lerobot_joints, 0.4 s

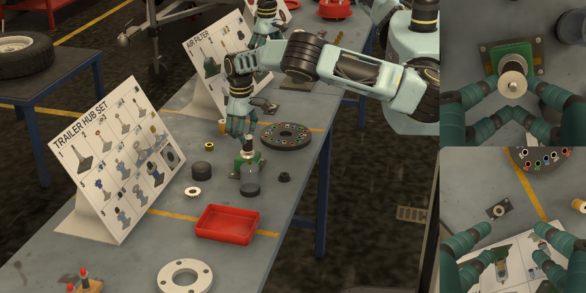R joints 128 70 -122 100 102 -92 -20, 458 -373 218, 0 0 -100, 68 73 0, 46, tips 19 -31 131, 19 31 131, -19 31 131, -19 -31 131. L joints 109 -2 -125 70 -57 66 126, 508 -24 106, 0 0 -100, 37 93 0, 22, tips 18 19 130, 19 -20 131, -19 -5 125, -19 5 125. Torso joints 724. Base. Camera 340 1418 904, 14 -86 -50, -99 -14 -4
{"right_j1.pos": 127.9, "right_j2.pos": 69.8, "right_j3.pos": -121.6, "right_j4.pos": 100.3, "right_j5.pos": 102.5, "right_j6.pos": -92.1, "right_j7.pos": -20.0, "right_grip.pos": 41, "right_thumb_x.pos": 18.6, "right_thumb_y.pos": -31.1, "right_thumb_z.pos": 131.3, "right_index_x.pos": 18.6, "right_index_y.pos": 30.9, "right_index_z.pos": 130.7, "right_middle_x.pos": -18.6, "right_middle_y.pos": 30.9, "right_middle_z.pos": 130.7, "right_ring_x.pos": -18.6, "right_ring_y.pos": -30.8, "right_ring_z.pos": 130.7, "left_j1.pos": 109.4, "left_j2.pos": -1.6, "left_j3.pos": -125.4, "left_j4.pos": 69.8, "left_j5.pos": -56.9, "left_j6.pos": 66.0, "left_j7.pos": 126.3, "left_grip.pos": 20, "left_thumb_x.pos": 18.3, "left_thumb_y.pos": 18.7, "left_thumb_z.pos": 130.0, "left_index_x.pos": 18.6, "left_index_y.pos": -19.6, "left_index_z.pos": 130.6, "left_middle_x.pos": -18.6, "left_middle_y.pos": -5.0, "left_middle_z.pos": 125.4, "left_ring_x.pos": -18.6, "left_ring_y.pos": 5.2, "left_ring_z.pos": 125.2, "t1.pos": 723.6, "forward.pos": 0.0, "left.pos": 0.0, "turn_left.pos": 0.0}

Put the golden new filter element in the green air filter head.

{"right_j1.pos": 117.2, "right_j2.pos": 50.8, "right_j3.pos": -117.8, "right_j4.pos": 84.8, "right_j5.pos": 107.0, "right_j6.pos": -85.8, "right_j7.pos": -33.9, "right_grip.pos": 41, "right_thumb_x.pos": 18.6, "right_thumb_y.pos": -31.5, "right_thumb_z.pos": 130.6, "right_index_x.pos": 18.6, "right_index_y.pos": 31.3, "right_index_z.pos": 130.7, "right_middle_x.pos": -18.6, "right_middle_y.pos": 31.3, "right_middle_z.pos": 130.7, "right_ring_x.pos": -18.6, "right_ring_y.pos": -31.1, "right_ring_z.pos": 130.7, "left_j1.pos": 115.9, "left_j2.pos": 0.4, "left_j3.pos": -121.3, "left_j4.pos": 70.1, "left_j5.pos": -53.8, "left_j6.pos": 73.1, "left_j7.pos": 125.1, "left_grip.pos": 7, "left_thumb_x.pos": 18.4, "left_thumb_y.pos": -5.7, "left_thumb_z.pos": 118.3, "left_index_x.pos": 18.6, "left_index_y.pos": 17.1, "left_index_z.pos": 109.8, "left_middle_x.pos": -18.6, "left_middle_y.pos": 14.2, "left_middle_z.pos": 112.6, "left_ring_x.pos": -18.6, "left_ring_y.pos": -13.8, "left_ring_z.pos": 112.5, "t1.pos": 723.7, "forward.pos": -0.2, "left.pos": 0.0, "turn_left.pos": 0.0}
